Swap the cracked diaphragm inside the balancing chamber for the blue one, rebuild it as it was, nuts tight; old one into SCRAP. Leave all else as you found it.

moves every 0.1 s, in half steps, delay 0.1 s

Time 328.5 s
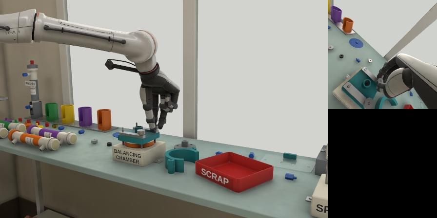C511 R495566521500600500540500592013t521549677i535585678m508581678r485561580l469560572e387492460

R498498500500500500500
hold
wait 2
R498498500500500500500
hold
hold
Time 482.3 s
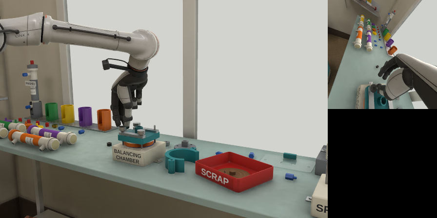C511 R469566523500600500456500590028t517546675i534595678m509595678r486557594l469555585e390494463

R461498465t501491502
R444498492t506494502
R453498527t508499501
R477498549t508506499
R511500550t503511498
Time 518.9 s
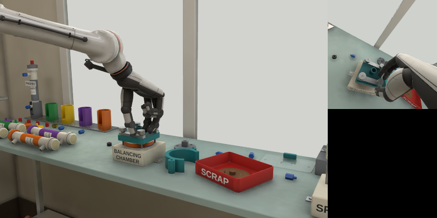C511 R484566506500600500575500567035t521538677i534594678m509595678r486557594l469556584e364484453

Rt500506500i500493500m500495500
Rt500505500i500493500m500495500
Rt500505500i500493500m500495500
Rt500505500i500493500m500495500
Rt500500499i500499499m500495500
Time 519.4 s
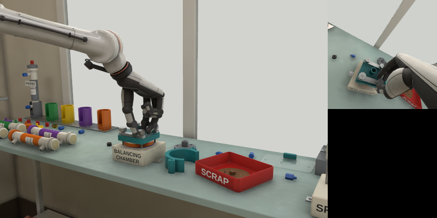C511 R484566506500600500575500567018t522546677i534585679m509587678r486557594l469556584e364484453

Rt500503499i499496499m500499500
Rt501515496i498491497m500495497r500500497l501500498
Rt502524493i497486496m500491495r500500496l501501496
R500498498500514500500r500500496
R500498498500532500500t502523492i497486495m500490496r500500496l501501496
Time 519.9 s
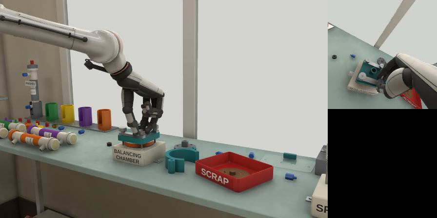C511 R484566506499600500576500566014t521548677i534583679m509584677r486557591l470557581e363484453

R500498500500544500500t503524492m499490496r500500496l501501497
R500498498498548500500t503527491i497484494m499488495r500501496l501501497
R498498498498548500500t504530489i496483494m499487494r500501496l500501497
R498500500498550498500t504531488i496482493m499486494r500501496l500501497
R500500500498552498500r499501496l500501497
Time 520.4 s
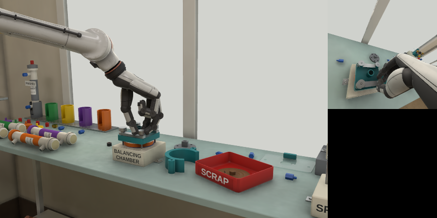C511 R483566506499600501596501529013t520549676i534582679m509584677r486558585l470558576e359483453

R500498498498554500500r499501497l500501497
R500498498498558500500
R500498496498560500500t507530488r500502498
R500498496498560500500
R500498496498560502500
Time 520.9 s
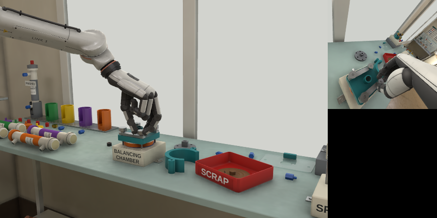C511 R483566506500600501597500477012t519549676i535582679m508584678r486559580l469560573e362484457

R500498496498562502500
R500498494498562502500
R500498494500562502500t510531489r499501499
R498498494500556502500
R498498494498542502500t513531489m500485493
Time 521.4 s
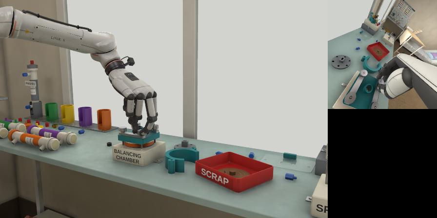C511 R484566506501600501570500429012t516549676i535580678m508585678r486560580l469560572e374488467

R498498498500488500500
hold
Rt514532488
hold
hold
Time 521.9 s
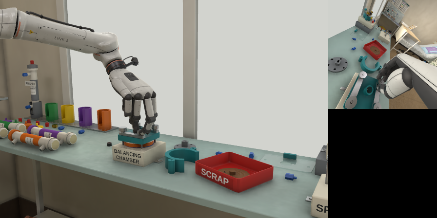C511 R484566506501600501571500430013t518548676i535580678m509584678r485561580l469560572e372487466

Rt509521493i497489496m500490496
Rt502505499i499497499m500498499
Rt500499500i500501500m500501500
Rt500499500i500502500m500501500
Rt501499500i500502500m500502500
Rt501498500i500502500m500502500
Rt502494500i500509500m500507500r500499502l500499502
Rt503488500i500516499m500512500r501496505l500500504
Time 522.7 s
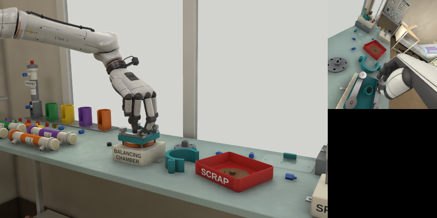C511 R484566506501600501571500429020t518544677i536584679m509588678r485561580l469560572e372487466

Rt503491500i498513499m500509500r500498508l500498505
Rt502496500i498506500m500504500r500499505l501497508
Ri499500500r500500503
Rr500500503l500500502
R498486498i500499500l501500502
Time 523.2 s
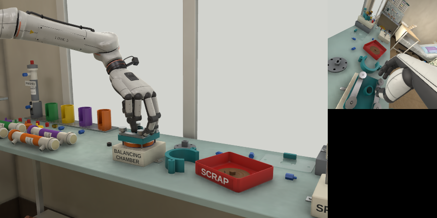C511 R484566506501600501571500429041t521535677i534598678m509598678r486557588l469556582e372487466

R494446496r500500503l501500502
R484410492r500500503l501499503
R463404481r500500503
R443418470
R431426464
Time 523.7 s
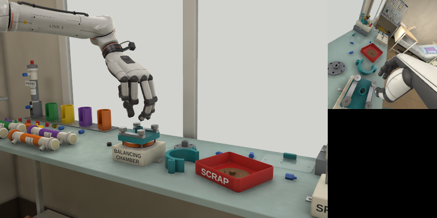C511 R479549503502600501571500429041t521535677i534597678m509598678r486557593l470556585e365485460

R435436466r500500501
R461464481
hold
R500504500
hold
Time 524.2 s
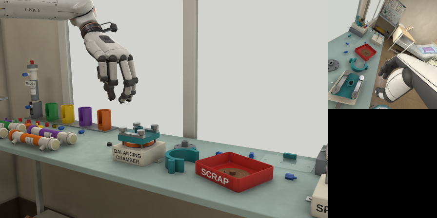C511 R468538498502600501571500429041t521535677i534597678m509598678r486557594l470556585e357483455

hold
hold
hold
hold
hold
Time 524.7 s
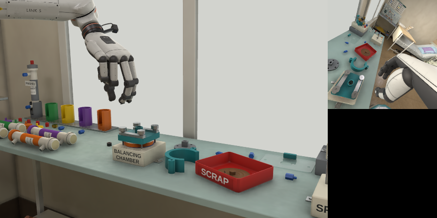C511 R468538498501600501571500429041t521535677i534597678m509598678r486557594l470556585e358483455

hold
hold
hold
hold
hold
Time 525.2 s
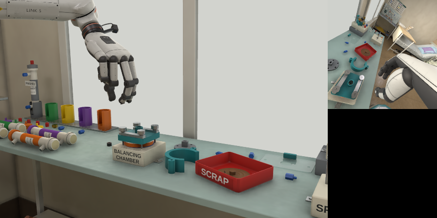C511 R468538498501600501571500429041t521535677i534597678m509598678r486557594l470556585e358483455

done
